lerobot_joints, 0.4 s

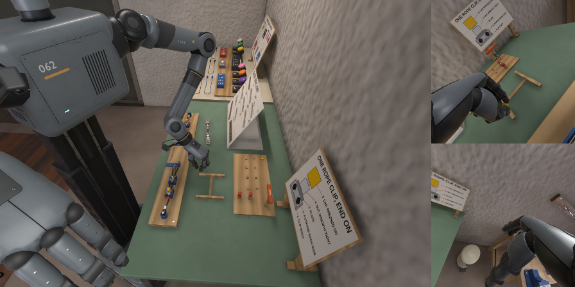R joints 26 51 8 138 55 -115 40, 477 -283 532, 0 0 -100, 100 0 0, 96, tips 17 -13 122, 29 106 123, 6 107 125, -18 107 121. L joints 41 69 -117 122 -22 -66 131, 326 214 78, 0 1 -100, -99 -16 0, 3, tips 17 -37 123, 24 -57 124, 6 -56 125, -14 -43 56. Torso joints 864. Base. Camera 671 -299 794, -34 65 -68, 88 47 2
{"right_j1.pos": 26.3, "right_j2.pos": 50.9, "right_j3.pos": 7.5, "right_j4.pos": 137.7, "right_j5.pos": 55.0, "right_j6.pos": -114.7, "right_j7.pos": 40.1, "right_grip.pos": 100, "right_thumb_x.pos": 16.8, "right_thumb_y.pos": -12.7, "right_thumb_z.pos": 121.9, "right_index_x.pos": 29.1, "right_index_y.pos": 106.0, "right_index_z.pos": 123.5, "right_middle_x.pos": 5.6, "right_middle_y.pos": 107.0, "right_middle_z.pos": 124.6, "right_ring_x.pos": -18.0, "right_ring_y.pos": 106.8, "right_ring_z.pos": 121.1, "left_j1.pos": 40.7, "left_j2.pos": 69.1, "left_j3.pos": -116.9, "left_j4.pos": 121.8, "left_j5.pos": -21.6, "left_j6.pos": -65.5, "left_j7.pos": 131.3, "left_grip.pos": 4, "left_thumb_x.pos": 17.1, "left_thumb_y.pos": -36.6, "left_thumb_z.pos": 123.5, "left_index_x.pos": 24.4, "left_index_y.pos": -57.3, "left_index_z.pos": 124.4, "left_middle_x.pos": 5.6, "left_middle_y.pos": -55.8, "left_middle_z.pos": 124.8, "left_ring_x.pos": -13.5, "left_ring_y.pos": -42.5, "left_ring_z.pos": 56.1, "t1.pos": 864.1, "forward.pos": 0.0, "left.pos": 0.0, "turn_left.pos": 0.0}

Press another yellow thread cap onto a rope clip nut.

{"right_j1.pos": 26.3, "right_j2.pos": 50.9, "right_j3.pos": 7.5, "right_j4.pos": 137.7, "right_j5.pos": 55.0, "right_j6.pos": -114.8, "right_j7.pos": 40.2, "right_grip.pos": 100, "right_thumb_x.pos": 16.8, "right_thumb_y.pos": -12.7, "right_thumb_z.pos": 121.9, "right_index_x.pos": 29.1, "right_index_y.pos": 105.9, "right_index_z.pos": 123.5, "right_middle_x.pos": 5.6, "right_middle_y.pos": 107.0, "right_middle_z.pos": 124.6, "right_ring_x.pos": -18.0, "right_ring_y.pos": 106.8, "right_ring_z.pos": 121.1, "left_j1.pos": 35.8, "left_j2.pos": 59.6, "left_j3.pos": -118.8, "left_j4.pos": 126.1, "left_j5.pos": -23.2, "left_j6.pos": -80.6, "left_j7.pos": 130.8, "left_grip.pos": 0, "left_thumb_x.pos": 18.0, "left_thumb_y.pos": -47.6, "left_thumb_z.pos": 119.8, "left_index_x.pos": 24.5, "left_index_y.pos": -52.3, "left_index_z.pos": 122.9, "left_middle_x.pos": 5.6, "left_middle_y.pos": -50.7, "left_middle_z.pos": 122.7, "left_ring_x.pos": -13.4, "left_ring_y.pos": -42.4, "left_ring_z.pos": 56.2, "t1.pos": 863.8, "forward.pos": 0.0, "left.pos": 0.1, "turn_left.pos": 0.0}
